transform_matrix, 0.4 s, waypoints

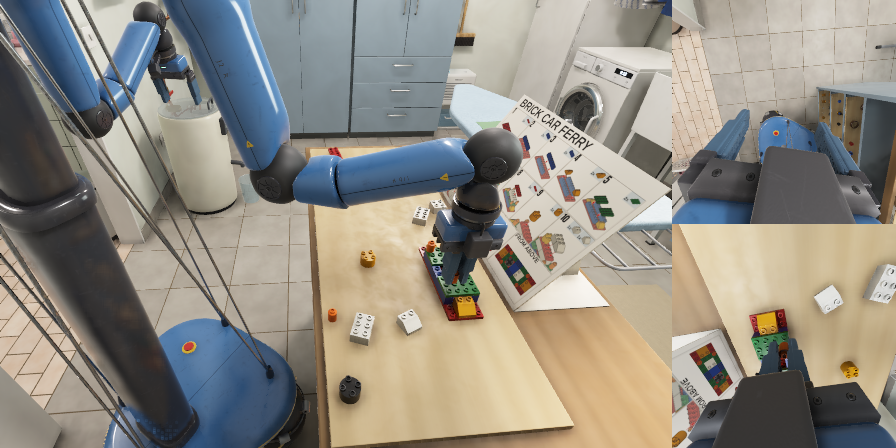R 191 -611 90, 0 0 -100, -59 81 0, 14. L 413 304 159, 21 5 -98, 34 -94 2, 94. Base. Camera -294 -650 531, 69 39 -61, 51 -86 2
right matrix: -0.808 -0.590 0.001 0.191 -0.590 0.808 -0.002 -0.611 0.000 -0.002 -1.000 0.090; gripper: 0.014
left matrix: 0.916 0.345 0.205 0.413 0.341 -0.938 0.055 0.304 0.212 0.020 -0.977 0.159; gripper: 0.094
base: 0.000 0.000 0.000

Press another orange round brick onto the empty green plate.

right matrix: -0.807 -0.590 0.001 0.191 -0.590 0.807 -0.001 -0.611 0.000 -0.001 -1.000 0.070; gripper: 0.000
left matrix: 0.916 0.345 0.205 0.412 0.341 -0.938 0.055 0.304 0.212 0.020 -0.977 0.160
